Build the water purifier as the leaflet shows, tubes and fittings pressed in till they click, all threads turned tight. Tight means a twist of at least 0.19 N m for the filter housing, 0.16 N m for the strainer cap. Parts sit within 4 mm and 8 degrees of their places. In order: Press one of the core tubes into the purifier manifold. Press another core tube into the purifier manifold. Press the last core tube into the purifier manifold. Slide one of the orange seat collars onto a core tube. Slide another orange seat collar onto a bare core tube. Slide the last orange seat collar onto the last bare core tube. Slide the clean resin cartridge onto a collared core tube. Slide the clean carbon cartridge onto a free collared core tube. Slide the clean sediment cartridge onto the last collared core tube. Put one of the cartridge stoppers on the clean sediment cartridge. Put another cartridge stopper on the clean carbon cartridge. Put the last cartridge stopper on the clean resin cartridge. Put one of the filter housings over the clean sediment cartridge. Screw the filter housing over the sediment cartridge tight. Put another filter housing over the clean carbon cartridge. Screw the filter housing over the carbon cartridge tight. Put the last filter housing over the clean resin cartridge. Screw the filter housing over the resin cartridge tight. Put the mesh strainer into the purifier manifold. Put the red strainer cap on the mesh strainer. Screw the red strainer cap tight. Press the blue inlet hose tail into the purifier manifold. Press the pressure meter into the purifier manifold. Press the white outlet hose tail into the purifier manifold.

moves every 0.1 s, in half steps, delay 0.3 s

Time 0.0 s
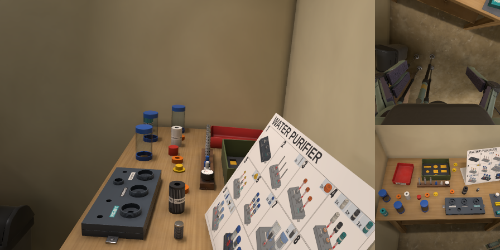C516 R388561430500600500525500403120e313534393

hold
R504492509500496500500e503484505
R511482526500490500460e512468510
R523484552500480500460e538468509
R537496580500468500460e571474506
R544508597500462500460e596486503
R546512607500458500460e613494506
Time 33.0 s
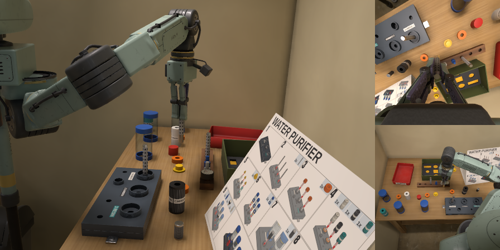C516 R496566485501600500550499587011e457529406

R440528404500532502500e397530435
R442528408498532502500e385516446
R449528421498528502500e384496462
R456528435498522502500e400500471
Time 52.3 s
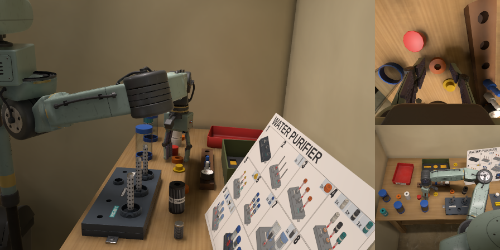C516 R497609522500600500592500460056e482540433

R500500500500500500462
hold
hold
hold
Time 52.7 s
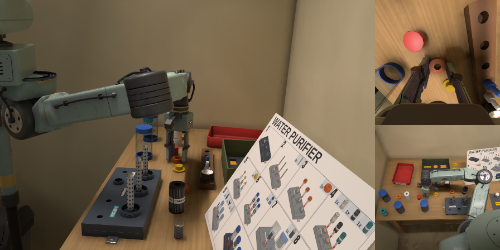C516 R497609522500600500592500460037e482540433

hold
R500480500e494482501
R500454498
R496426491
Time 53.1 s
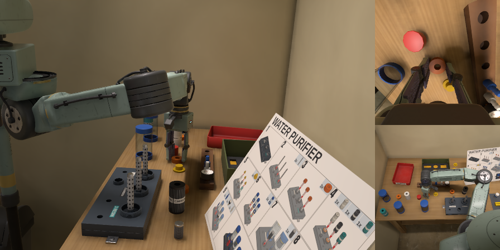C516 R497609522500600500592500460037e482540433

R492410479e487492478
R481410457500502500500e478496460
R472422434498504500500e464488442
R465440417498506500500e449482429
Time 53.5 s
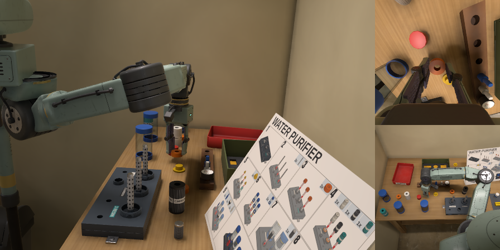C516 R496601522500600500592500460036e480536433

R459454408e439488421
R456462405498504502500e432496418
R455462401498506502500e426502419
R458464404498506502500e417494423
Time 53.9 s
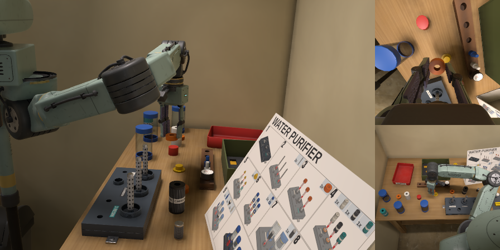C516 R490583507501600500591499458036e469533417

R460468406498506502500e412494430
R465474419e425502442
R470484435e442512455
R479496455498502500500
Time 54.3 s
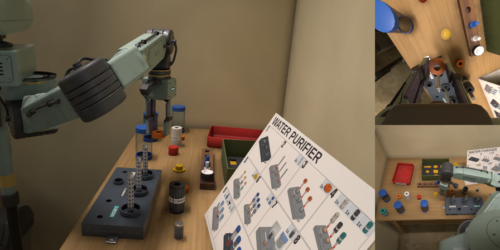C516 R482576490501600501589500455036e457533404

R486504470
R493508485
R498508492
hold
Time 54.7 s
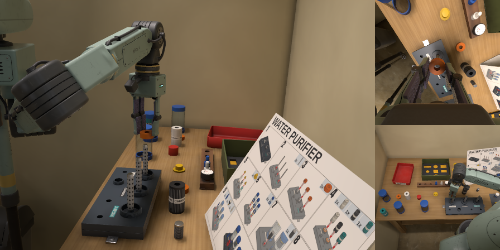C516 R476573476501600500588500453036e444534395

hold
hold
hold
hold
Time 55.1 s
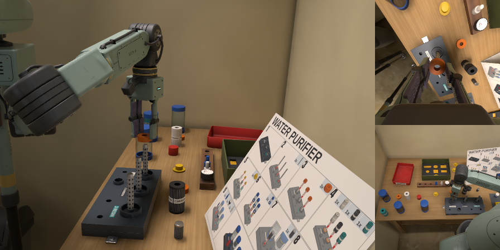C516 R475574474500600500588500453036e442536393

R500510502
R500520502
R502526502
R500528502
R500538500
R500552500e498522492
R500562500e498524492
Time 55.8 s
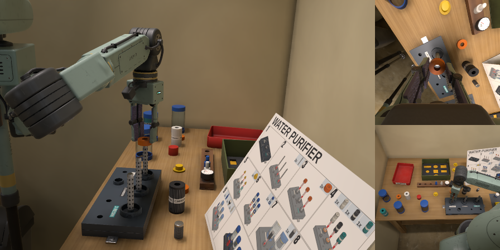C516 R475577474500600500588500453036e443537393

R500566500e500530492
R500556500e500528492
R500546500e501522496
R498530500
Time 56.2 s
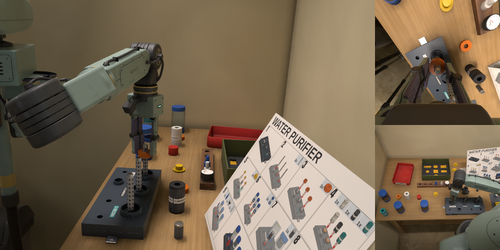C516 R475589474500600500588500453036e443543391

R498524500
R500518500
R500514500
R500508500
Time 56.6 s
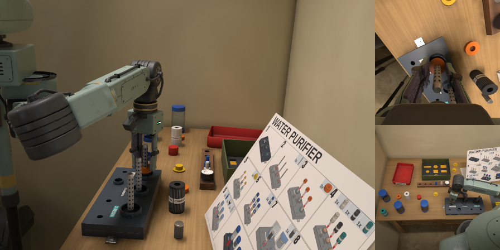C516 R475597474500600500588500453036e443546391

hold
hold
hold
R500500500500500500514
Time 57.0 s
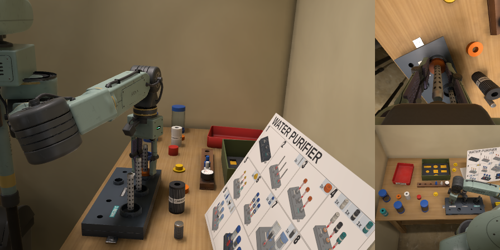C516 R475600474500600500588500453036e443548390

hold
hold
hold
hold
hold
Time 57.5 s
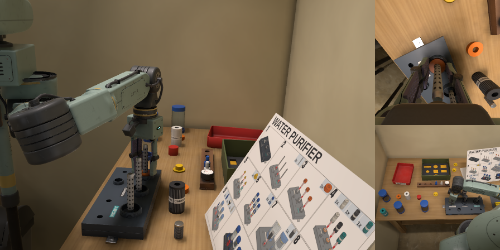C516 R475600474500600500588500453045e443548390

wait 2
R500478502
R504458507
R510444531500502500500
R520446559500504500506e555448548
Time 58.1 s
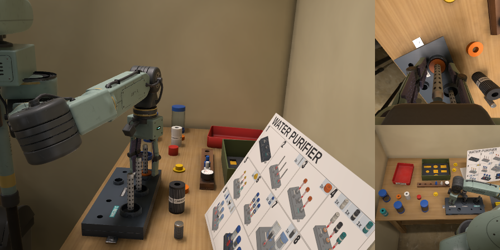C516 R475600474500600500588500453050e443548390

R530464586500506500500e575444568
R534484599500508500500e584454581
R537496603e585470589
R538498607502506500500e578474592
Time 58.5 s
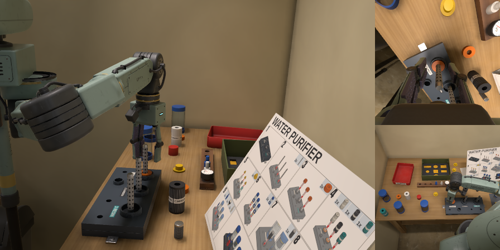C516 R478590480500600500588499452051e449541395

R536498607502508500500e571478596
R534496607502508500500e571500600
R534496605500506500500e569520600
R532498606502506500500
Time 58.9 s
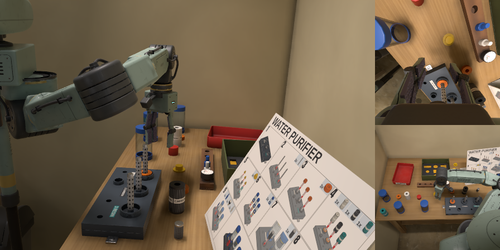C516 R485588501500600499585500448056e466533413

R526498607502508498500
R522496608502508498500
R520498608500508498500e527492605
R518498611502508500500e520492608
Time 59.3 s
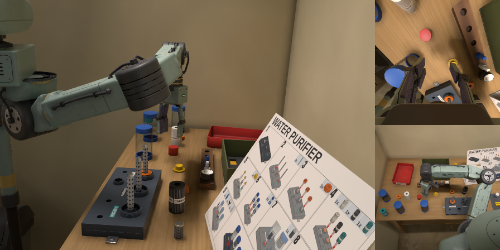C516 R492587523499600499583500444056e480534434

R513496612502510500500e512494608
R506498609502510498500e507502605
R504502611502508498500e502504608
R503512606502508498500e496508603
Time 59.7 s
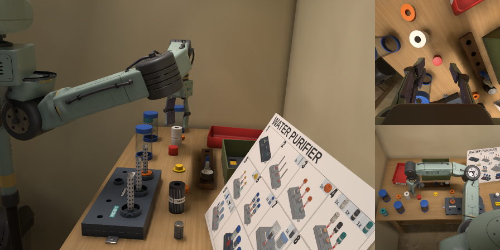C516 R496586546499600499579500439056e486533457

R501536596502508500500e496522593
R501560577502506500500
R502568549502504500500
R501564524
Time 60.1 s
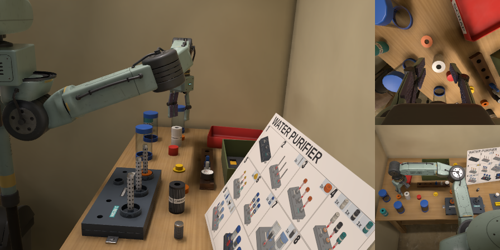C516 R497586568500600500575500434056e487534479

R502548508
R500534500
R502520500
R502512500e500498500
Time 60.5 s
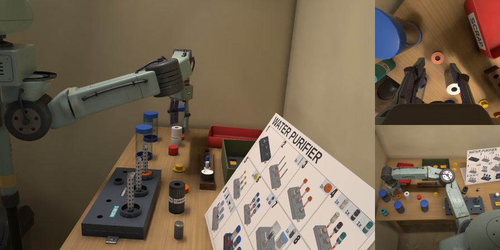C516 R497598580499600500573500431056e487541490

hold
hold
hold
hold
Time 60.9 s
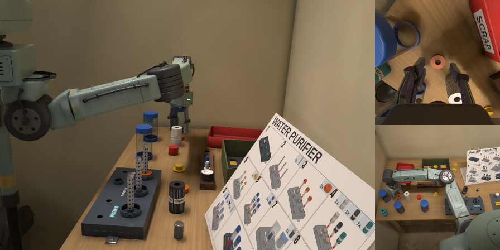C516 R497604580500600500573500431056e488543490

hold
R502516500
R502528502
R502532500
R500522500
R500512500
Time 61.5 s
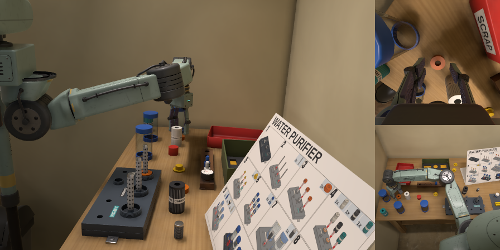C516 R498606580500600500573501431056e488544490

hold
hold
R500500500500500500460
R500500500500500500460
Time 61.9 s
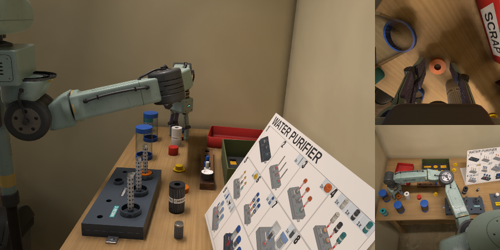C516 R498609580500600500573500431056e488546490

R500500500500500500460
R500500500500500500460
R500500500500500500460
R500500500500500500462
hold
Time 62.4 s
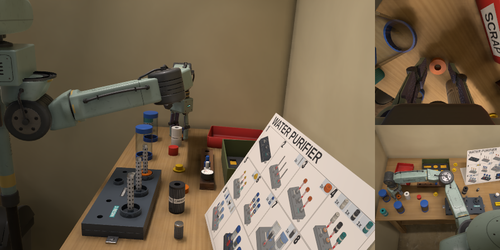C516 R498609580500600500573500431042e488546490

hold
hold
hold
R500478500
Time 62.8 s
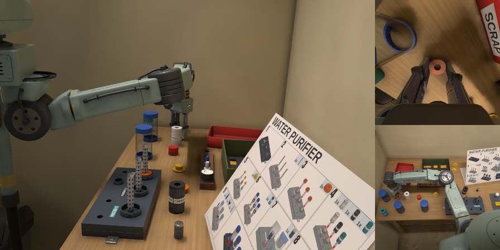C516 R498609580500600500573500432036e488546490

R500454498
R500422492e491458496
R498406482498502500500e489450486
R492404461498504500500e491446465
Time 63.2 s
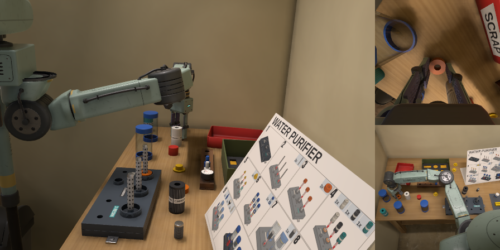C516 R498608580500600500573501432036e488546490

R487418437500504500500
R486438411500504500500
R484462399498506500500e499474402
R480478394498506502500
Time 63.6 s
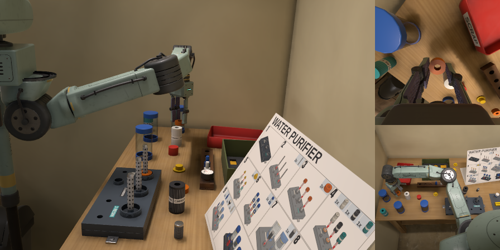C516 R497591577500600500572500431036e487536487

R480484390498506502500e499508396
R479484386498506502500e497518394
R481486387498508500500e487512396
R481486387498508500500e477504395
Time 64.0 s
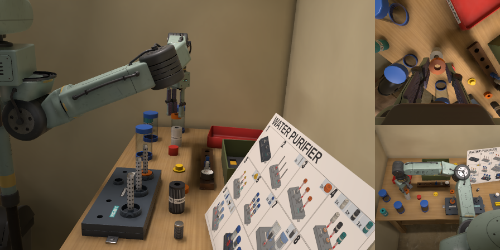C516 R493581554501600501569500428036e486531461

R482486389498506502500e467498397
R479486388498506502500
R479486388498506502500e453502397
R479486386498508502500e440498396
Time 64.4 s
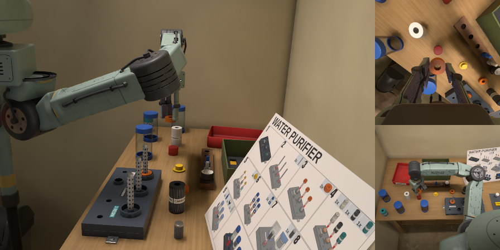C516 R489578534501600501566500425036e483532445

R481486386498506502500e433500399
R479486388498506500500
R479484388498506500500
R482484389498506502500e424520416
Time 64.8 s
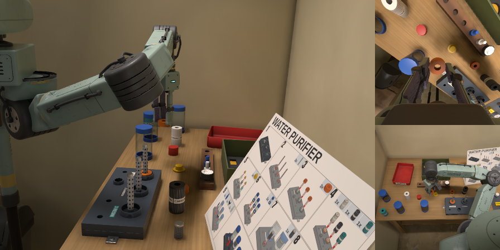C516 R485574509500600501562500421036e470532418

R482486389498506502500e408506419
R480486390498508502500e387486425
R479486388498508500500e380490431
R480490390498506500500e378492443
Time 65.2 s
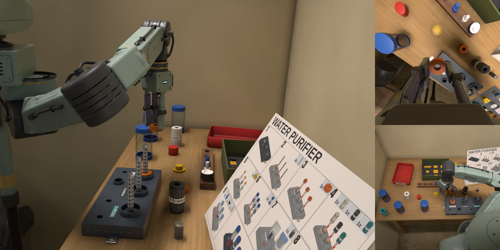C516 R481571489501600500559500419036e458535404

R482494393500506500500e377490456
R484504409e387490468
R486514431498504500500e424506479
R494522458e460516486
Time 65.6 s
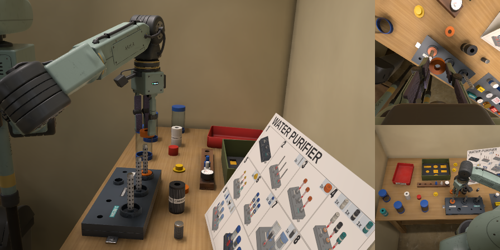C516 R477569466501600500555500417036e435534390

R498524478e482518489
R499518494
R500512498
hold
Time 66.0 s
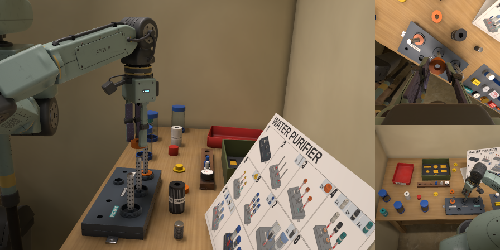C516 R474571451500600500553500415036e418535385

hold
hold
hold
hold
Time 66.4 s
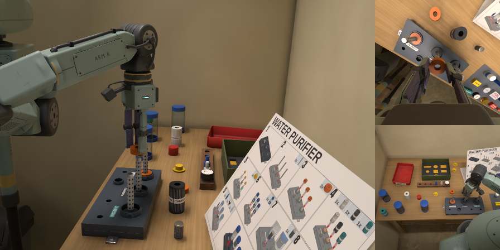C516 R474574450500600499553499415036e417537384

R500510502
R500520502
R498526502
R500528500
R500540500
R500552500e494520493
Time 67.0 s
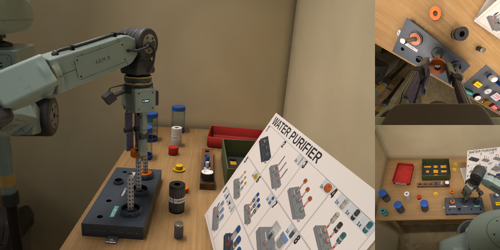C516 R474577451500600499553500415036e417538384

R500562500
R500564500
R500558500
R500546500
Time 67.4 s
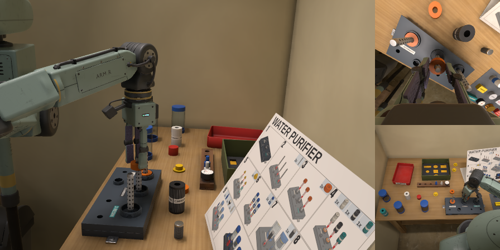C516 R474587451500600499552500415036e417543383

R500532500
R498522500
R500516500
R500514500
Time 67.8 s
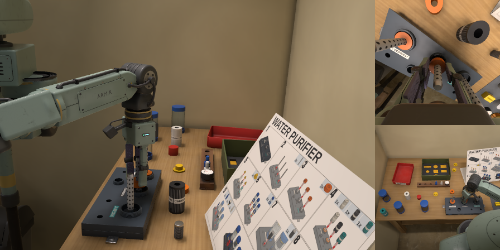C516 R474597451500600500553500415036e417548381

Re498496500
R500504500
hold
hold
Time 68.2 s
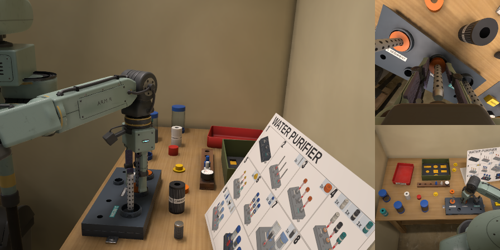C516 R474600451500600500553500415036e417550381

hold
R500498500500500500514
hold
R500500500
hold
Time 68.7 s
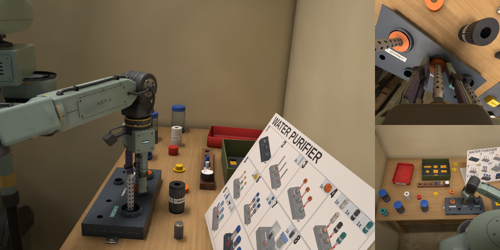C516 R474600451500600500553499415036e417549381

hold
hold
hold
hold
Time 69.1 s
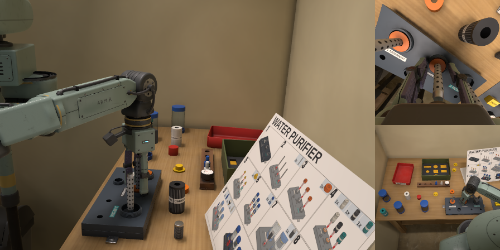C516 R474600451500600500553499415050e417549381

R500480500
R502458502
R517436511500504500500
R533428524500508500506
R557446539500510500500e570448531
R576472554500514500500e588452539
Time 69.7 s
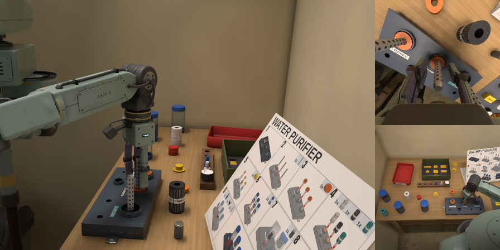C516 R474595451500600499552499415050e417547382

R586500560500516500500e597466546
R583518559502516500500e591484545
R572542551502512500500e577502537
R555562538500510498500e560518526
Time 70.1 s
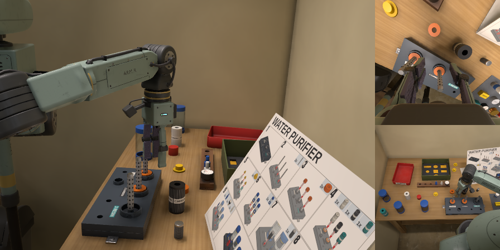C516 R489586461500600499544499410056e435536390

R531566522500506498500e537526513
R515560511e519524502
R505544503e505520497
R502530502e504516497
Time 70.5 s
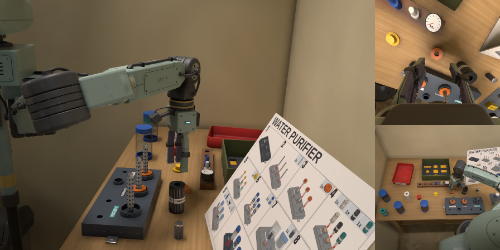C516 R500596469499600499537500407056e449538396

R500518500e499510496
R500510500e500504498
Re500504498
R500502500
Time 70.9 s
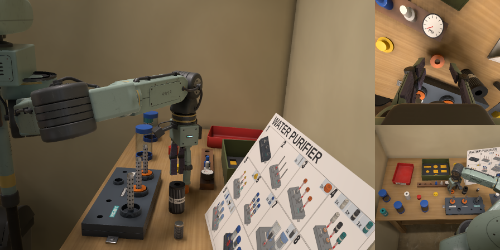C516 R501603470500600500537500407056e450541396

hold
hold
hold
R502514500
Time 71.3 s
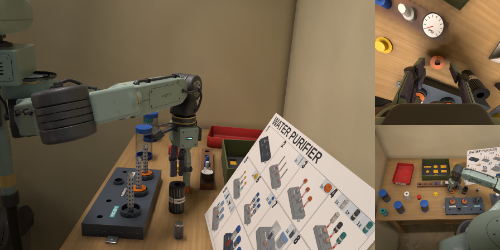C516 R501604470500600500537500407056e450542395

R502528502
R500532502
R500522500e500504498
R500512500
R500504500
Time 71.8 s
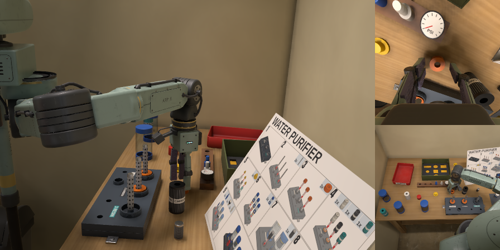C516 R501607470500600500537500407056e450544395

hold
R500500500502500500460
R500500500502500500460
R500500500500500500460
